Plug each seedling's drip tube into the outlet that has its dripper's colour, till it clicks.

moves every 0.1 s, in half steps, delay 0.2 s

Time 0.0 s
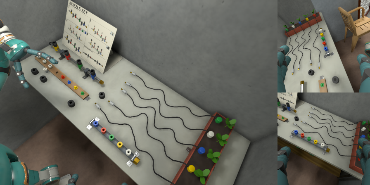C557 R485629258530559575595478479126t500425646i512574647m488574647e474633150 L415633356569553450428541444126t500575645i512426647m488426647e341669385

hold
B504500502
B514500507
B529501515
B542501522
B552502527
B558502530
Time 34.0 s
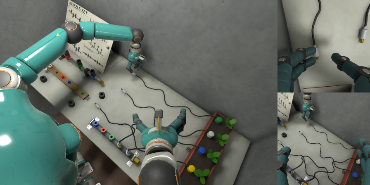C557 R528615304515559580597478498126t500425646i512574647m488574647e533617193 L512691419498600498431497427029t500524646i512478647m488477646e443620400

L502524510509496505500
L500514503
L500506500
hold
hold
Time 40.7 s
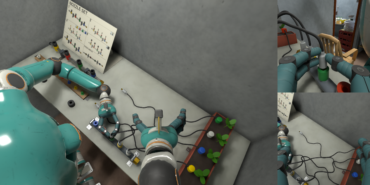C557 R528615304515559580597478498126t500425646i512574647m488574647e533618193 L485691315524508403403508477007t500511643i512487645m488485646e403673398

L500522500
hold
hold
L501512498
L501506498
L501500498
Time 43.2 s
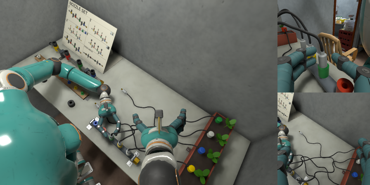C557 R528616304515559580597478498126t500425646i512574647m488574647e533618193 L485691317524509403403507477029t500524646i512478647m488477647e401672399

L491482526529490516500
L491482526530490520500e497408542
L490482528530490520500e501402537
L489482530532490518500
L486484530532490518500
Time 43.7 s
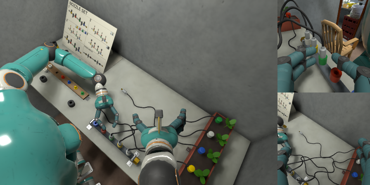C557 R528615304515558580597478498126t500425646i512574647m488574647e533617193 L483687325529537412405499469029t500524646i512478647m488477647e400650409

L486482530530488520500
L485484531529488518500
L483486533529490518500
L482488534530490520500
L482490534530490520500
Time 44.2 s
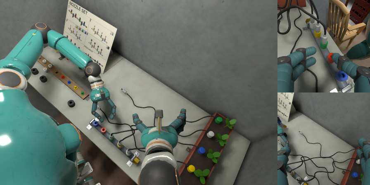C557 R528616304515559580597478498126t500425646i512574647m488574647e533617193 L479683333529562427409494459029t500524646i512478647m488477647e399632413

L481494536530490520500
L480498538530490520500
L480502538530490520500
L481504536530490520500
L481508536532490518500
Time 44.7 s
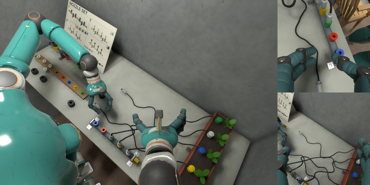C557 R528615304515559580597478498126t500425646i512574647m488574647e533617193 L474682344522584451415492448029t500524646i512478647m488477647e399619413

L479512535532490518500
L481518533530490520500
L482522532530490520500e537492496
L486526527532490518500e545496496
L487530523532490518500
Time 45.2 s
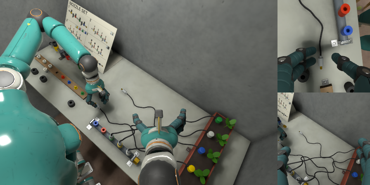C557 R528615304515559580597478498126t500425646i512574647m488574647e533617193 L468686354509597479422494437029t500524646i512478647m488477647e404615413

L490532515527490517500
L494532511523492513500
L498530506515496510500
L499524502508498506500
L497514500503498503500
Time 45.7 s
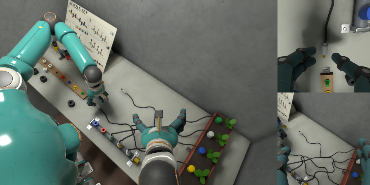C557 R528616304515559580597478498126t500425646i512574647m488574647e533617193 L465694359496600504429499430029t500524646i512478647m488477647e417617411

hold
L500500500
hold
L500502500
L498514499500504500500
L498528496501506498500
L500534497501506498500
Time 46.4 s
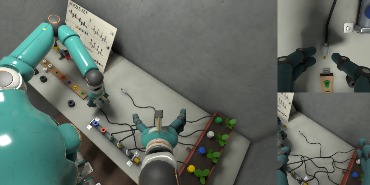C557 R528615304515559580597478498126t500425646i512574647m488574647e533617193 L465697359494600506430500429029t500524646i512478647m488477646e420619410

L498536499
L500530500
L500524500t500495500i500504500m500504500
L500516500t500494500i500505500m500505500
L500510500i500505500
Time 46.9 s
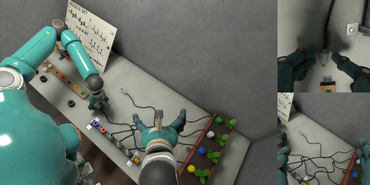C557 R528616304515559580597478498126t500425646i512574647m488574647e533618193 L464705359494600507427500432029t500524646i512478647m488477647e422624410

Lt500496498i500503499
Lt500490496i500507498m500507498
Lt500485494i500512496m500511496
Lt500478490i500518493m500518493
Lt500474486i500520491m500523490
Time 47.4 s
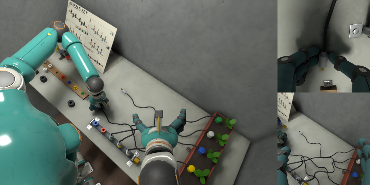C557 R528616304515559580597478498126t500425646i512574647m488574647e533618193 L465708359495600507427501432012t500514644i512485645m488483646e422626410

Li500520491
hold
Lm500523490
hold
L500498500i500520491
L501484498498500499500
L500468497494502498500e486474504
L499454494485504490500e461464510
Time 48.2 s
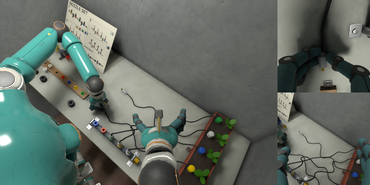C557 R528616304515559580597478498126t500425646i512574647m488574647e533617193 L465707359495600506427500432008t500512643i512488645m488484646e422626410

L502448491474506484500
L503448487470508480500
L504450483470508480500
L505456478468508479500
L507462475468510479500
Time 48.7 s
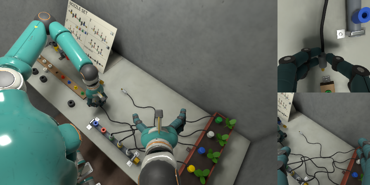C557 R528615304515558580597478498126t500425646i512574647m488574647e533618193 L465694356507599487423497436008t500512643i512488645m488484646e410618412

L509466474467510481500
L508472471467508481500
L508476468468508479500
L507480467468508479500
L508484468467508481500
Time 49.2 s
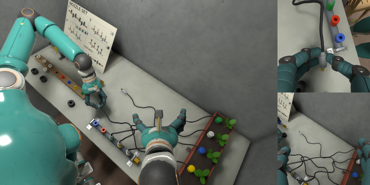C557 R528616304515558580597478498126t500425646i512574647m488574647e533618193 L468684348522588458417494444008t500512643i512488645m488485646e395615413

L510488469468508479500
L509490466468510479500
L509494466468510479500
L511498468468508479500
L510500469468508479500
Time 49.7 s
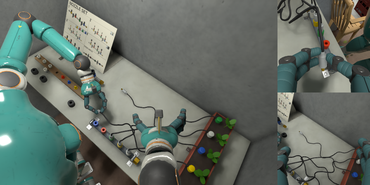C557 R528615304515559580597478498126t500425646i512574647m488574647e533618193 L470680338532566432412495453008t500512643i512488645m488485646e388619413

L510504469468508479500
L508506471468508479500e498574493
L508510471468508479500
L507512472469510477500e495606478
L507514475471508479500e490612471
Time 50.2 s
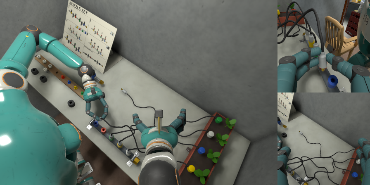C557 R528615304515558580597478498126t500425646i512574647m488574647e533617193 L473681329536533413408500462008t500512643i512488645m488485646e387640411

L506514479476506483500e491598467
L507512482483504489500e497570472
L504512485489502494500e501546477
L502508491e502524488
Le501508496
